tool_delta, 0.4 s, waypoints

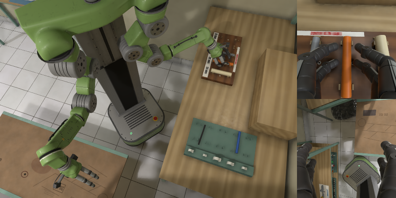R -380 957 44, 13 95 -27, -94 21 28, 126, tips 18 -74 147, 18 74 147, -18 74 147, -18 -74 147. L 410 1046 716, 66 72 -23, -33 0 -94, 29, tips 18 22 147, 18 -23 147, -18 -22 146, -18 22 146. Base. Camera 1094, -6 91 41, 100 7 0

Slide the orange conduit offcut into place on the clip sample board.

R500500500t500500500i500500500m500500500r500500500 L514501486499500501497t500496499i500504498m500503499r500498500 B500500500
